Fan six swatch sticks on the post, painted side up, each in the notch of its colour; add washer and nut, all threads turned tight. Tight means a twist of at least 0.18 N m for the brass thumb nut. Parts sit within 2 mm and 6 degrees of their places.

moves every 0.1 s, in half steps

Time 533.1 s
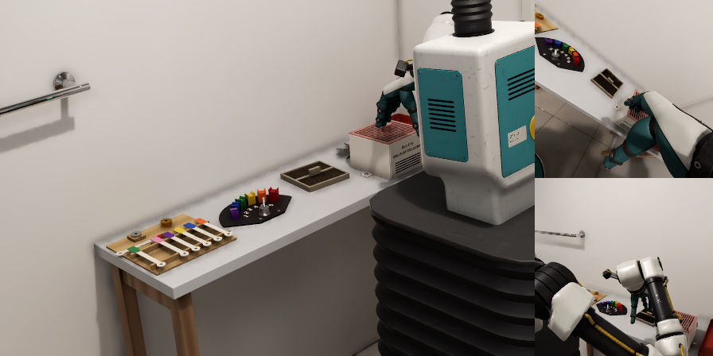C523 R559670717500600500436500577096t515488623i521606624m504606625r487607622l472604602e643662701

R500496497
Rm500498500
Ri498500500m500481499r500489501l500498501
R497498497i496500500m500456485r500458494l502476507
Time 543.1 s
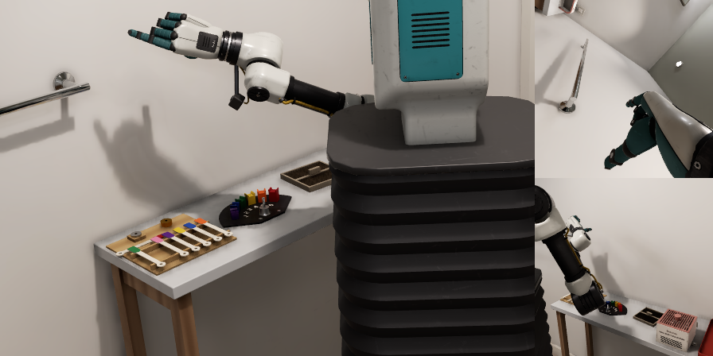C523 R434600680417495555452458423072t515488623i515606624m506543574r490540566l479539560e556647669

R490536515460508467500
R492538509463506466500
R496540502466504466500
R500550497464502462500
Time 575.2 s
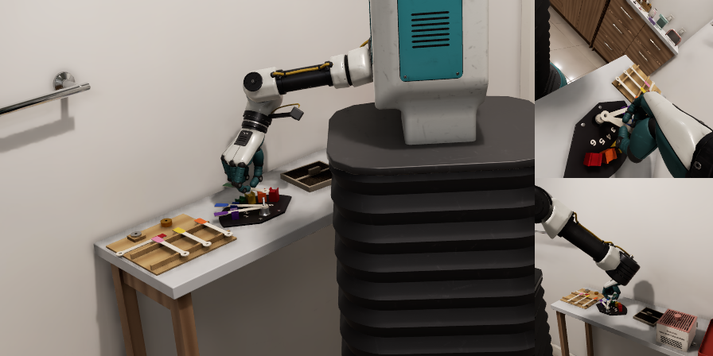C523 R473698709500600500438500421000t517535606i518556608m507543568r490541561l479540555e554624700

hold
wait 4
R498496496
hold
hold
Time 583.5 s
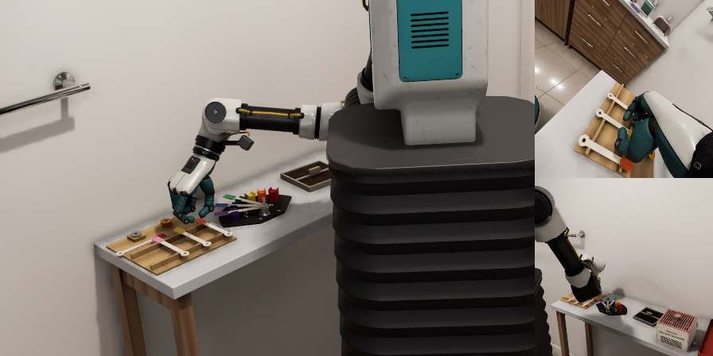C523 R444698674500600500425500434005t517532607i518561608m506543574r490540566l478539559e536646669

R489516483
R496512492500502500500
R498506496
hold
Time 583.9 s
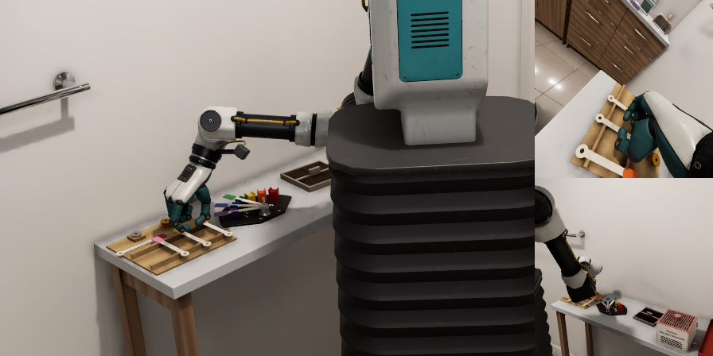C523 R442701672500600500424500435005t517532607i518561608m506543574r490540566l479539559e534646666

hold
hold
R503502500
R503508500
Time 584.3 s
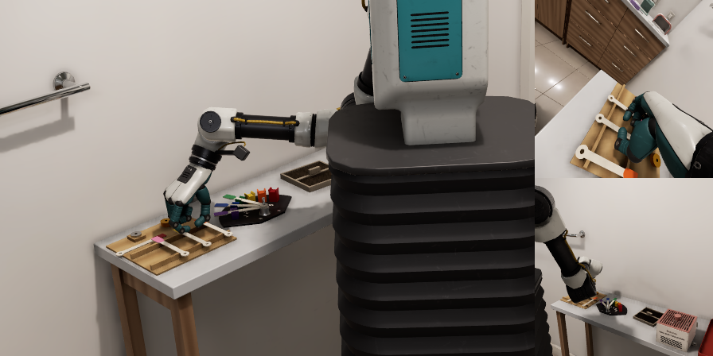C523 R442701672500600500424500435005t517532607i518561608m506543574r490540566l479539559e534646666

R504522501
R503530500
R503526500
R501512498
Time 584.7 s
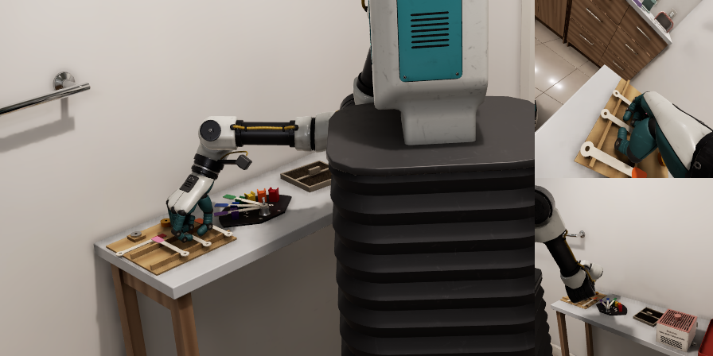C523 R443707672500600500424500435005t517532607i518561608m506543574r490540566l479539559e534647665

hold
R500498497
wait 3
Rt500505500i500495500
hold
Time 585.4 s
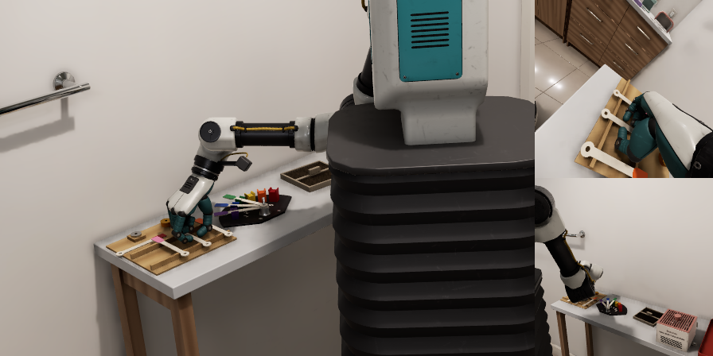C523 R443707672500600500424500435002t517534607i518559608m506543574r490540566l479539559e533647664

Ri500495500
Rt500502500i501494500
R501498498t500499499i500498499
Rt500500498i500498498m500500498r500501498l500500498
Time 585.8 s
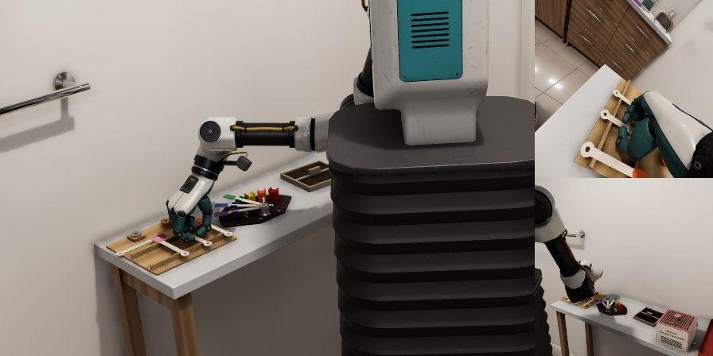C523 R443707672500600500424500435000t517535607i518556609m506543574r490540566l479539559e533647664

Ri500499498m500500497r500500497
Rm500500497r500500497l500500497
Rm500500497r500500497
Rl500501498
